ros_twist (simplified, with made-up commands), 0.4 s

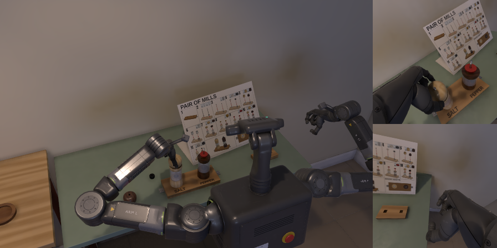R 370 -471 175, 12 38 -92, 95 -30 0, 29, tips 16 17 107, 16 77 107, 6 43 74, -10 40 66, -21 40 59. L 420 157 169, -6 -27 -96, -98 20 0, 34, tips 15 -13 124, 15 -78 125, 6 -45 62, -10 -42 56, -22 -41 51. Base. Camera -531 452 1164, 73 -27 -63, -36 -93 -2

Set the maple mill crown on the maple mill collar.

right_twist: {linear: {x: 0.000, y: 0.000, z: 0.000}, angular: {x: 0.00, y: 0.00, z: 0.00}}
right_gripper: {position: 0.029}
right_thumb: {thumb_x: 0.000, thumb_y: 0.000, thumb_z: 0.000}
right_index: {index_x: 0.000, index_y: 0.000, index_z: 0.000}
right_middle: {middle_x: 0.000, middle_y: 0.000, middle_z: 0.000}
right_ring: {ring_x: 0.000, ring_y: 0.000, ring_z: 0.000}
right_little: {little_x: 0.000, little_y: 0.000, little_z: 0.000}
left_twist: {linear: {x: 0.000, y: 0.001, z: -0.011}, angular: {x: 0.00, y: 0.00, z: 0.00}}
left_gripper: {position: 0.019}
left_thumb: {thumb_x: 0.000, thumb_y: 0.000, thumb_z: 0.000}
left_index: {index_x: 0.000, index_y: 0.000, index_z: 0.000}
left_middle: {middle_x: 0.000, middle_y: 0.000, middle_z: 0.000}
left_ring: {ring_x: 0.000, ring_y: 0.000, ring_z: 0.000}
left_little: {little_x: 0.000, little_y: 0.000, little_z: 0.000}
cmd_vel: {linear: {x: 0.000, y: 0.000}, angular: {z: 0.000}}
